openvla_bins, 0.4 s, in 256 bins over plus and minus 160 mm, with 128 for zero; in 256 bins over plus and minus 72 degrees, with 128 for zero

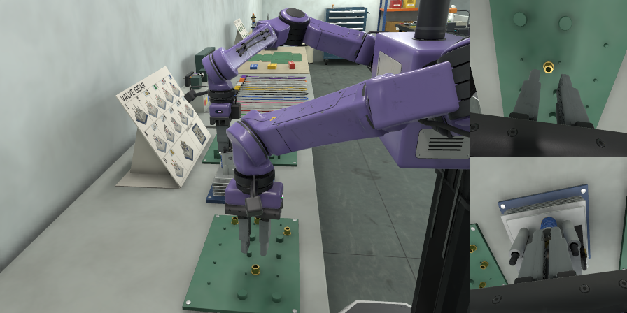R -30 -29 1041, 3 92 38, 14 -39 91, 9. L 37 163 720, 3 92 39, -97 -7 23, 24. Base. Camera 496, -3 -92 -39

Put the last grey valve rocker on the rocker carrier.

128 128 128 128 127 128 65 128 128 128 128 128 128 65 128 128 128
